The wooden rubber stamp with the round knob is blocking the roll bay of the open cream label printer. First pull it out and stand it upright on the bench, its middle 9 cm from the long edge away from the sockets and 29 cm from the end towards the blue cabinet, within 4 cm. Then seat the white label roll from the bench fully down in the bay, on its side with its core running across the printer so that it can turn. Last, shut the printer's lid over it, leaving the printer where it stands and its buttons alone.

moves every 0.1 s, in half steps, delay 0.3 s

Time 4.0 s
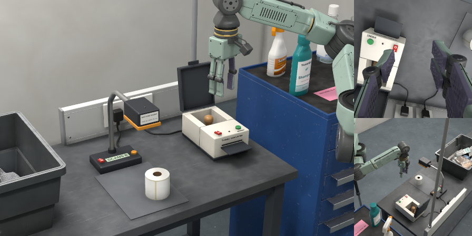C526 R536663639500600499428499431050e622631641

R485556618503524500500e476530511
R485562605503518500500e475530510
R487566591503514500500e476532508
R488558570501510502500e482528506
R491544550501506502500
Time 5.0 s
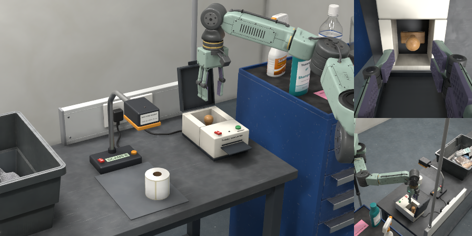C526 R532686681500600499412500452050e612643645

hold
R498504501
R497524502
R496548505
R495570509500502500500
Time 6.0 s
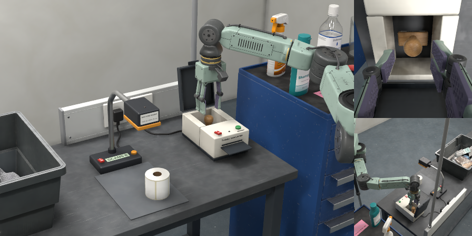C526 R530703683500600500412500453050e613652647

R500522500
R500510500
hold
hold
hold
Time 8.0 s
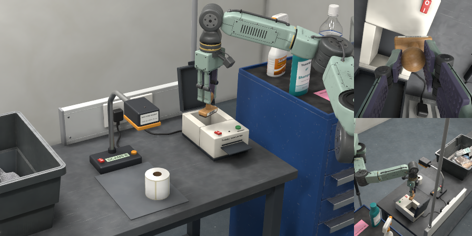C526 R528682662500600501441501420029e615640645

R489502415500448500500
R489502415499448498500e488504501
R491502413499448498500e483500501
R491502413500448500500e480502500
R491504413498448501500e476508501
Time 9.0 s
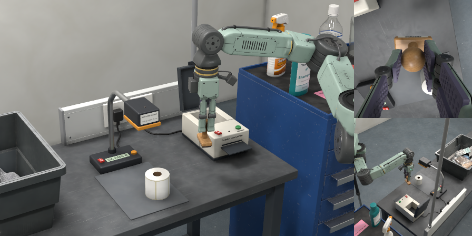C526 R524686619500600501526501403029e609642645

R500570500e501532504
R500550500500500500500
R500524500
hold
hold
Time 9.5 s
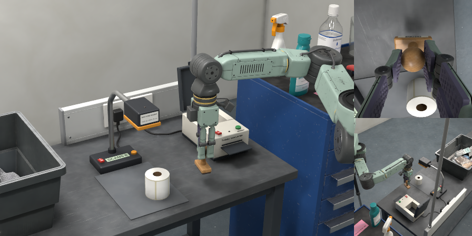C526 R523705616500600500531500405029e608651646

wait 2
R501516502
R501534502
R501542502
R503536500
R503522500
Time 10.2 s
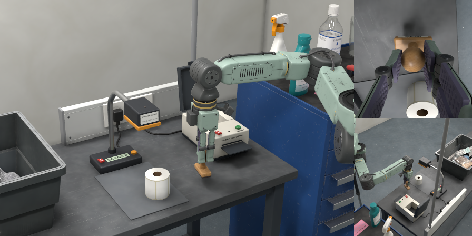C526 R523707616500600500531500405029e608653647

R500510500500498500533
hold
R499502498
hold
R500500500
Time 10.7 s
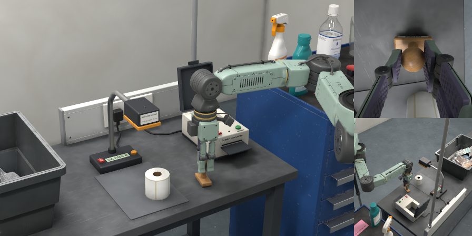C526 R524714617500600500532500405033e609656647

hold
hold
hold
hold
hold
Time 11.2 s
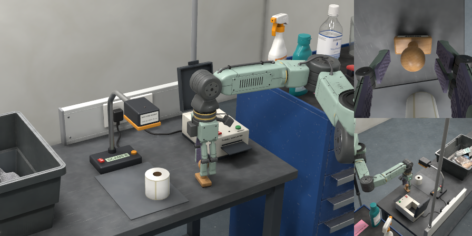C526 R523714617500600500532500405062e609656647

R500472500
R500442497500500500530e500466497
R501412494504496499500e492446493
R500408487510490497500e479438489
R498430474519478492500e461438485
R498466461530468489500
R496490452536462487500
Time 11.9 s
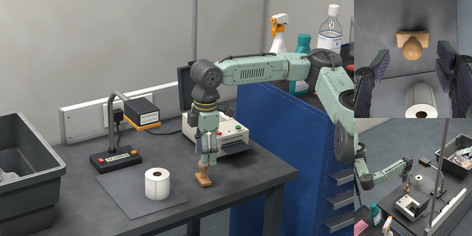C526 R524699615500600503535503406073e607647646

R496494452539462488500
R496494452539462488500
R496494452537460489500
R496496455536462487500e428458460
R494498456536462487500e428456452
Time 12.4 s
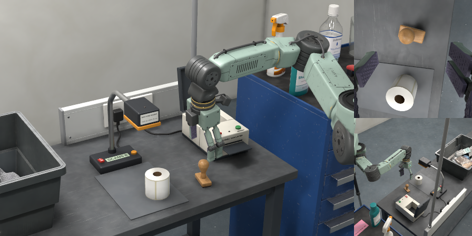C526 R523694606504595531560522423092e591634640

R491502459537462489500
R488506461537460489500
R486510463536462487500
R483514465536462487500
R479518470537462489500
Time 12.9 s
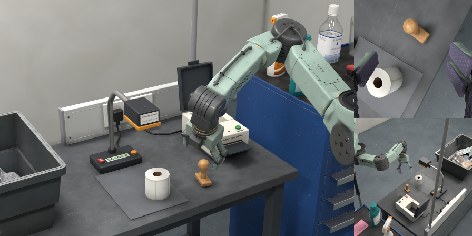C526 R521693594497579561584535458092e572625628

R479522473537460489500
R476526476537460489500
R476528478536462487500
R473532478536462487500e442510436
R471534479537462489500e444506432
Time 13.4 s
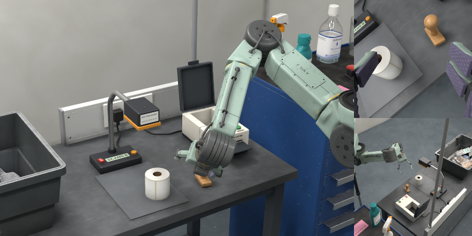C526 R516698586480557580595532501092e554624613

R471534479535462490500e450506430
R474534482534464489500e456510433
R477538490530468489500e464516447
R480540500524472492500e472522464
R486538508518480494500e480524480
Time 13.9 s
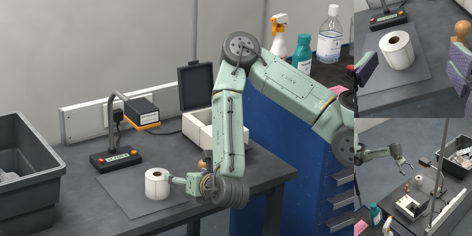C526 R508707581454530584589512545092e540627595

R492530509512486496500e486520488
R496518505
hold
hold
hold
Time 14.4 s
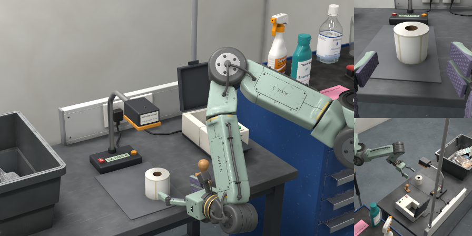C526 R505715582442520579580500559092e534632589

R488504514
R475508530
R469510539
R469510539e513502530
R473508536499500498500e518512542
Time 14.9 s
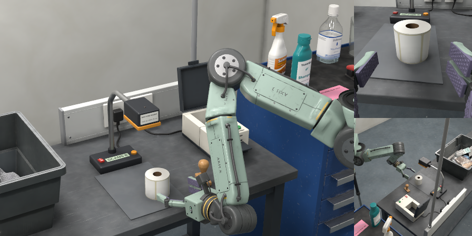C526 R503716585442521579581500559092e535632591

R474508535e518518546
R478508530e516518541
R481508525500500500464e512516531
R489504516
R495502506
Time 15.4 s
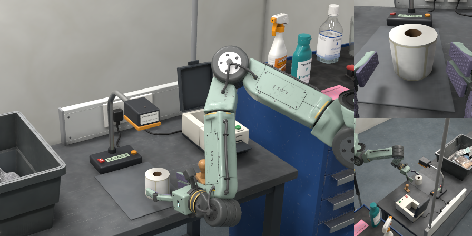C526 R495719594442521579581500559092e539634601

hold
hold
hold
hold
R508476491
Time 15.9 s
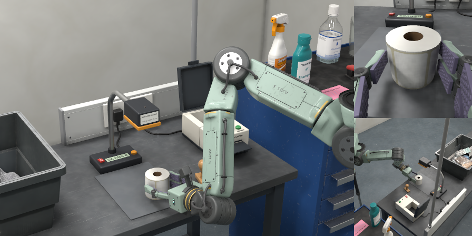C526 R494719596442521579581500559067e540635603

R515450483
R521428484496502501500e533462523
R523424497491508502500e545464538
R525434526481518505500
R528446552472526509500e580470570
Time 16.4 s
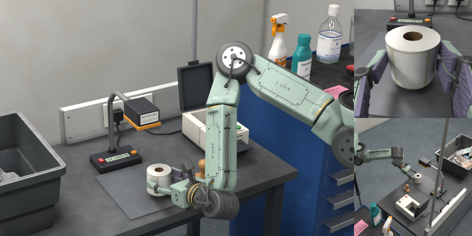C526 R497709593443524579581501558067e543630604

R531454569465530510500e600482587
R532458574463532508500e606490585
R530458571463532508500e607506579
R528458569463532508500e606516572
R528462569465532510500
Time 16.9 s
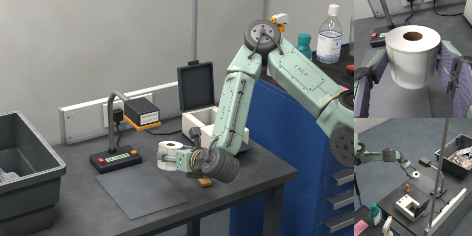C526 R504697606459541581591518537067e565623622

R527464570465532510500
R530468571463532508500
R530472571463532508500
R530476571463532508500e582516525
R530480568463530508500e573520519
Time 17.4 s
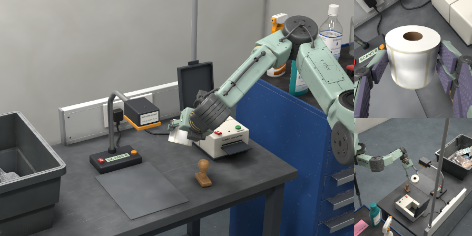C526 R512687625479567571595532498067e591626637

R528482569465530510500e566524517
R527488568465532510500e555530515
R528492569463532508500e548532513
R530496568463532508500e545518506
R528498569463532508500e541514504
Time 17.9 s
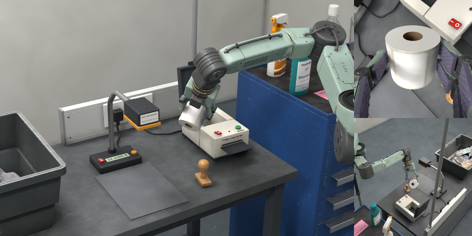C526 R519683641489585552588533465067e610632642

R528500569465532507500e532522505
R528502569465530507500e525532509
R527504568466530509500e519532508
R528504569465532510500e513532507
R524506567466530509500e501530507
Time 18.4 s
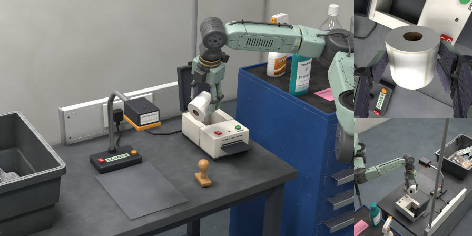C526 R526682659494597524571521433067e619639644

R517518571472524506500e492528506
R510526571480518503500e484526505
R505528559487512503500e479522506
R502522542492508503500e484516505
R502514522
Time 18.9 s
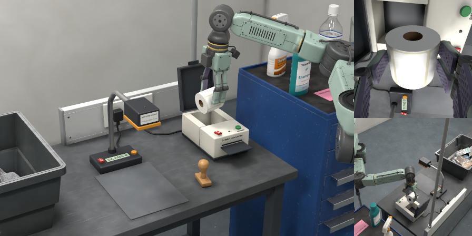C526 R532686678490599497552503414067e619647646

R501504507500502500500
hold
hold
R498516501
R498536501
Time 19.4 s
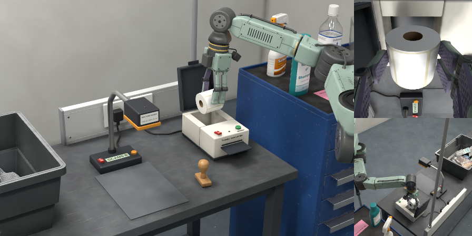C526 R532689683489599494548500412067e617649646

R498550501
R500550500e505524504
R502552499e507520502
R500550500
R501546502
